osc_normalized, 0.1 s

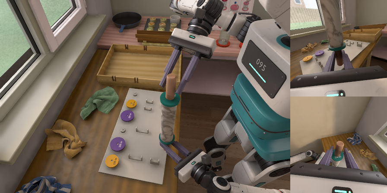R 456 42 402, 54 56 -63, 72 -69 0, 44. L 457 45 86, 48 -86 -18, -87 -49 0, 27. Base. Camera 582 450 808, -8 -68 -73, -99 14 -3

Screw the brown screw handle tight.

[0.005, 0.005, -0.013, -0.108, 0.098, 0.003, 0.31, 0.000, 0.000, 0.000, 0.000, 0.000, 0.000, 0.78, 0.000, 0.000, 0.000]
